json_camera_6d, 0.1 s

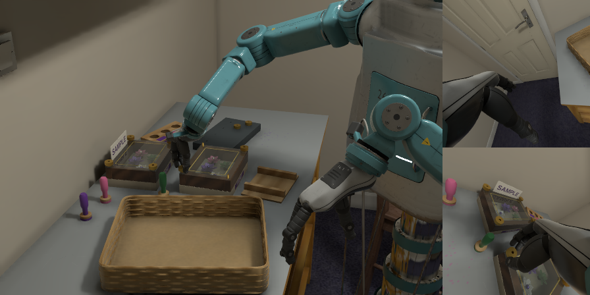R -108 51 1519, 1 91 42, -42 -38 82, 25, tips 14 27 124, 24 67 125, 6 68 125. L 153 148 849, 1 91 42, 90 -18 39, 96, tips 15 12 123, 21 -106 124, 4 -106 125. Base. Camera 1547, -1 -91 -42
{"right": {"position": [-0.108, 0.051, 1.519], "rotation": [-0.910, 0.182, -0.373, -0.415, -0.384, 0.825], "gripper": 0.025, "thumb": [0.014, 0.027, 0.124], "index": [0.024, 0.067, 0.125], "middle": [0.006, 0.068, 0.125]}, "left": {"position": [0.153, 0.148, 0.849], "rotation": [-0.427, -0.378, 0.822, 0.904, -0.184, 0.385], "gripper": 0.096, "thumb": [0.015, 0.012, 0.123], "index": [0.021, -0.106, 0.124], "middle": [0.004, -0.106, 0.125]}, "base": [0.000, 0.000, 0.000]}

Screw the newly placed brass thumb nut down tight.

{"right": {"position": [-0.108, 0.050, 1.519], "rotation": [-0.609, 0.333, -0.720, -0.793, -0.251, 0.555], "gripper": 0.027, "thumb": [0.014, 0.026, 0.124], "index": [0.024, 0.069, 0.125], "middle": [0.006, 0.068, 0.125]}, "left": {"position": [0.153, 0.148, 0.849], "rotation": [-0.427, -0.378, 0.822, 0.904, -0.184, 0.385], "gripper": 0.096, "thumb": [0.015, 0.012, 0.123], "index": [0.021, -0.106, 0.124], "middle": [0.004, -0.106, 0.125]}, "base": [0.000, 0.000, 0.000]}
